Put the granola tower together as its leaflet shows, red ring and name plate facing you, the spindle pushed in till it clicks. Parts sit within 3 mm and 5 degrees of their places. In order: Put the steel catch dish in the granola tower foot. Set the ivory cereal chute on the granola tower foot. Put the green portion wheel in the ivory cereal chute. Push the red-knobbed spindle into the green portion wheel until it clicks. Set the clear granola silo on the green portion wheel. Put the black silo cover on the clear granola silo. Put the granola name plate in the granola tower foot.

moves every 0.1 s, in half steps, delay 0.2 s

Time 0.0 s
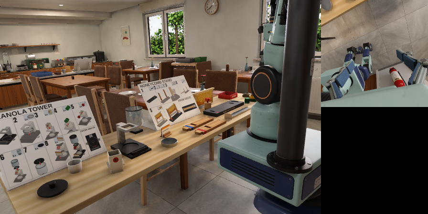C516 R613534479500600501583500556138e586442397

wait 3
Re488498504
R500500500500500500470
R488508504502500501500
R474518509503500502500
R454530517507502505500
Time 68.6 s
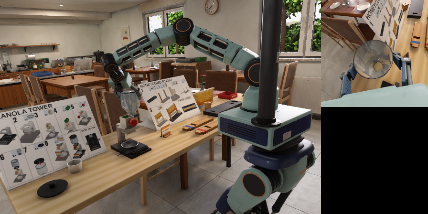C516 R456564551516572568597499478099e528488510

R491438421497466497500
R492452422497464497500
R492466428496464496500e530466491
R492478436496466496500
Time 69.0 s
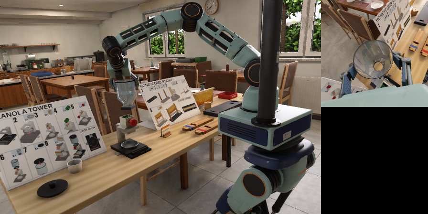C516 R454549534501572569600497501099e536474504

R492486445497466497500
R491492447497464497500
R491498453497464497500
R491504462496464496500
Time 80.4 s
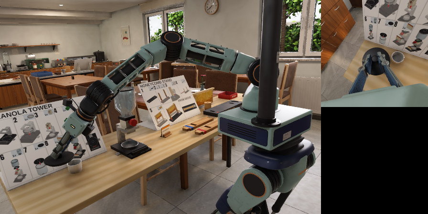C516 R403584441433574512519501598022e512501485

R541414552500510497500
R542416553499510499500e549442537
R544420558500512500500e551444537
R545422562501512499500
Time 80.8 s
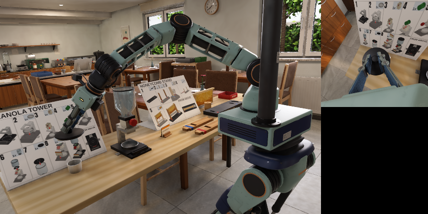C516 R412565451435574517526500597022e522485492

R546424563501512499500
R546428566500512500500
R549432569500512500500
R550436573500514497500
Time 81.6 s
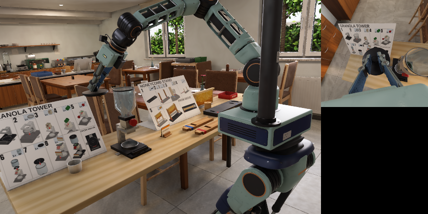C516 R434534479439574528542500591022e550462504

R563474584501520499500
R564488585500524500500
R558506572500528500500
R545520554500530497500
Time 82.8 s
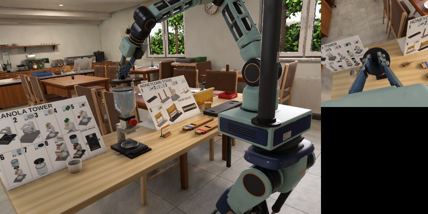C516 R456529508455574549573500568022e567453502

R499528501
R499530501
R499526501
R500520500
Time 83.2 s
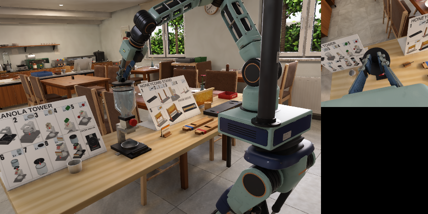C516 R456533508455574549573500568022e566453503

R500516500
R501514501
R500512500
R501506499
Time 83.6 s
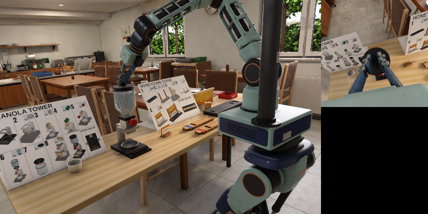C516 R456537508455574549573500568022e565455504

R501502499
hold
hold
R500500500500500500521
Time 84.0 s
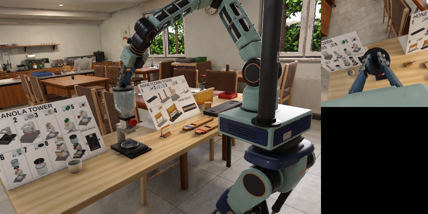C516 R456538508455574549573500568022e564455504

hold
hold
hold
hold
hold
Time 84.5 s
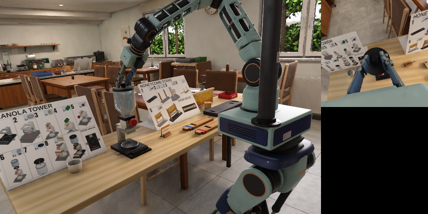C516 R456538508455574549573500568044e564455504

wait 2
R504484496
R513468490500500500540
R534458490499500499540
R555464492496498496540e563472479
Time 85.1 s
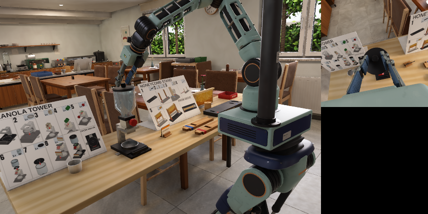C516 R457536508454574549573500568044e565454503

R574488499494496494540e575472481
R583512509495494491533e579482496
R586530523493494490500e574498523
R581544533492494491500
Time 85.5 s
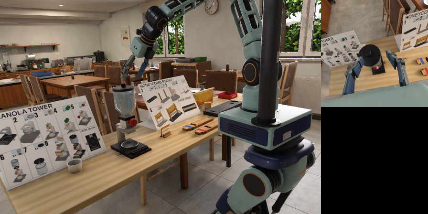C516 R470531506456577546572500570089e578448498

R577558540492494491500
R568568543492494491500
R555574544493496490500
R548580545495496491500
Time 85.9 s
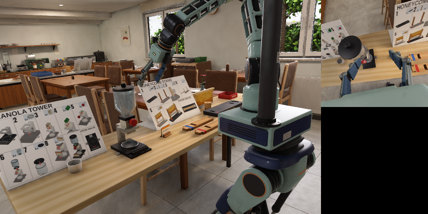C516 R487542514458582539568500573101e593450506

R540584545493496493500
R534586548493496493500
R527588549494496494500
R524588546494496494500
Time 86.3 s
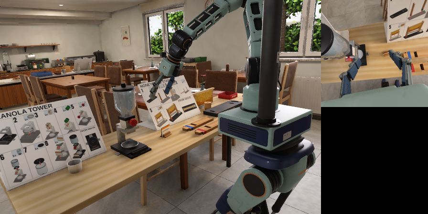C516 R498560524462586533565500576101e598455515

R521590546494496494500
R519590546494496494500e486552563
R519586543496496496500e491556561
R520580542496496496500e496556554
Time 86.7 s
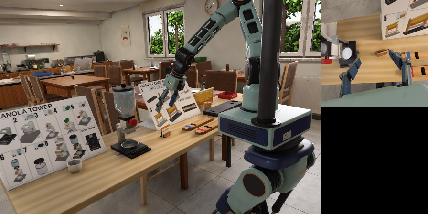C516 R503580535465589528563500578101e596462526

R516562534497496494500e498546541
R511542523
R505522511
R503508506500500500500
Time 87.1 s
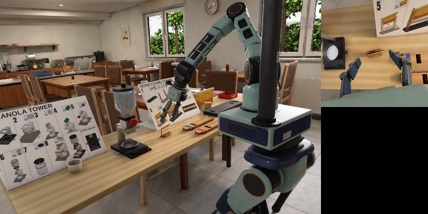C516 R506596543467591524560500580101e595474538

hold
hold
hold
R493510501
R486522502
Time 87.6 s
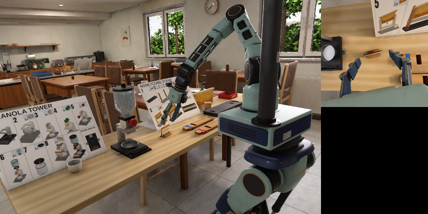C516 R507598544467591524560500580101e595476540

R482536504500502500500
R481540507
R484536509e484540524
R488530508
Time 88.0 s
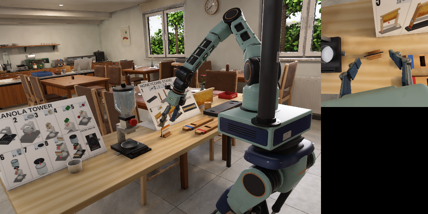C516 R504603544468591525560500580101e591481543

R491522505
R494514503
R497506503
hold
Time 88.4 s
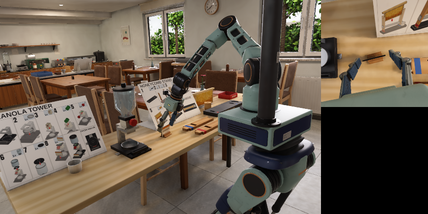C516 R502609546468591525561500580101e588488547

hold
R501500499500500500460
R500500500500500500460
R500500500500500500462
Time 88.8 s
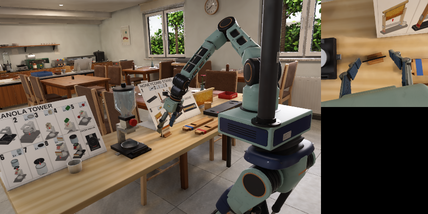C516 R501610547467591525561500580101e587488547

hold
hold
hold
hold
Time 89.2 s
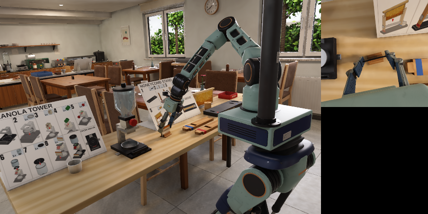C516 R501610546467591525561500580075e587488547

hold
R500484500
R500466503
R501460507503508497500e501468480
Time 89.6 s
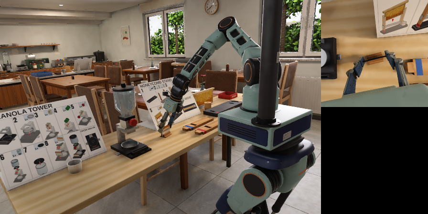C516 R501610546467591525560500580075e587488547

R500464506506516494500e489472483
R498472472507516493500e467476479
R495478431506514494500e447478476
R488484406504512496500e436484476
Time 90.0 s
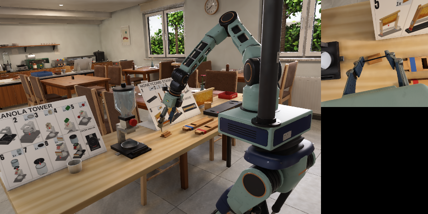C516 R502603547471591528565498576075e587482543

R480486403504508496500e429492474
R473488405503506497500e426500474
R467490404500504497500e424504473
R461492407500504497500e422508470
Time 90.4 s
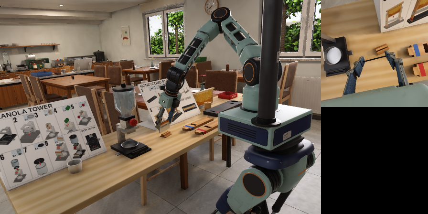C516 R499598529476591534571492570075e574478538

R453494410e419514467
R441496418500502500500e419520464
R434500428e422526464
R428506444e431530469
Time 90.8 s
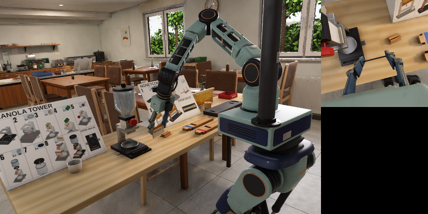C516 R490596509479591536574491567075e556480531

R425508461499498501500e441532470
R438506476e461528482
R458504488
R479502495500498503500
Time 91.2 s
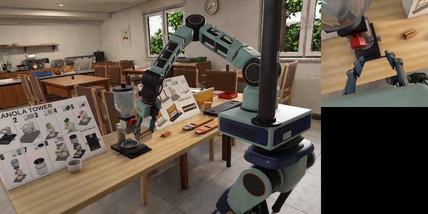C516 R474597496479591536574491567075e540486524

hold
hold
hold
hold
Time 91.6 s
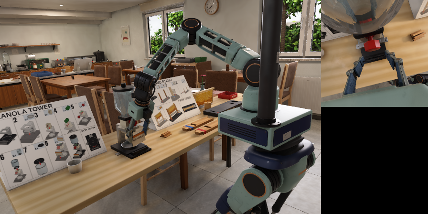C516 R468598494478591535573491567075e537489522

R501508501
R501518504
R501524504501500501500
R501524504
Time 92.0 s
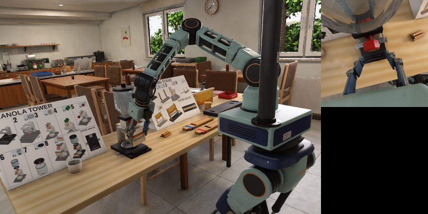C516 R468599495478591535573491567075e537489522

R501520501500500503500
R500514500
R500510500
R499508499
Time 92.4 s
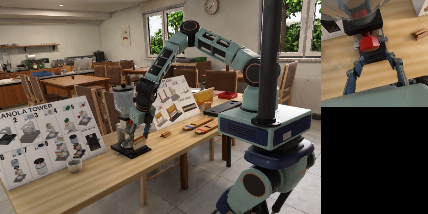C516 R469604495477590536574492567075e535492523

R496504496
R493502493
R494504494
R499506499499500501500
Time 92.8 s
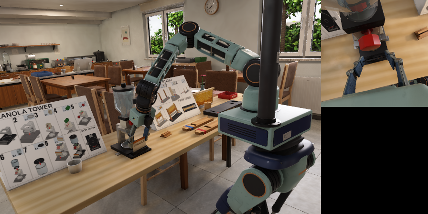C516 R468605495477590536574492567075e534493522

R499508499496500504500
R501508499494500506500
R503508500494500506500
R501508501494500506500
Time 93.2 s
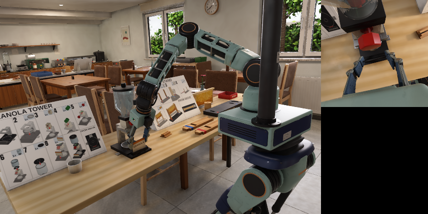C516 R468607495476591535574494567075e534493522

R501510501494500506500
R503510503496500504500
R501506501
hold
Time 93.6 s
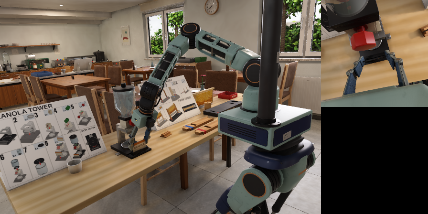C516 R468609495472591531574500567075e536494525

hold
R501502501500500500521
hold
hold
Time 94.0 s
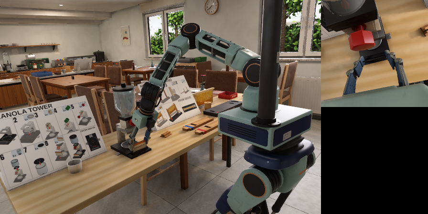C516 R468609495471591531574501567075e537494526

hold
hold
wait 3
R506486492e506496503
R513472485
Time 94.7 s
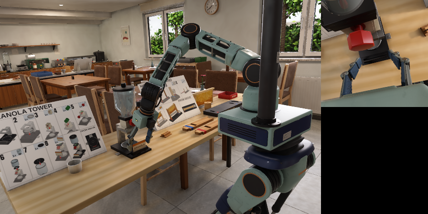C516 R469609495472591531574500567096e537494526

R522458477
R528446471
R535438464
R539432460e526452484
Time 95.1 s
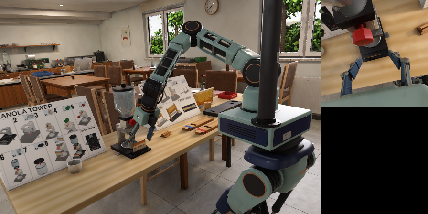C516 R471604492471591531574501567096e539491525

R538434459e526456484
R536438463e525456482
R526454470e519466485
R517470481e513480490
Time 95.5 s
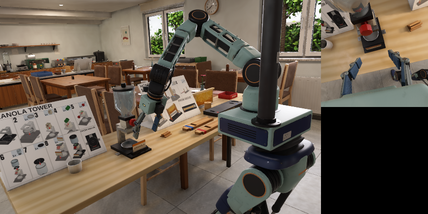C516 R479589484471591531574501567096e545480522

R509486492
R503496497
hold
hold
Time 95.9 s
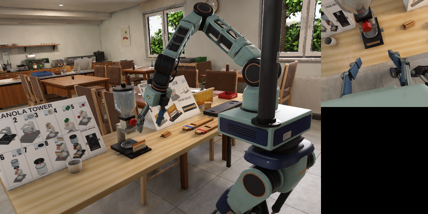C516 R484582479471591531574501567096e548474519

hold
hold
hold
hold
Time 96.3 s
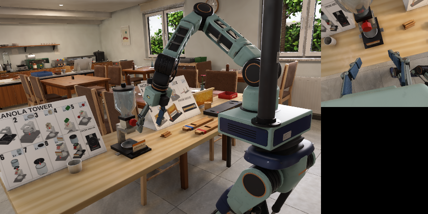C516 R484582479472591531574501567096e548474519

hold
hold
hold
hold
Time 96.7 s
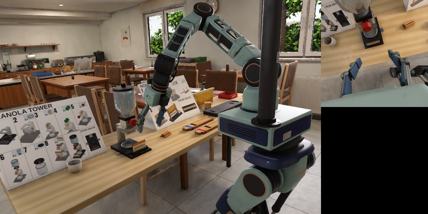C516 R484582479472591531574501567096e548474519

done
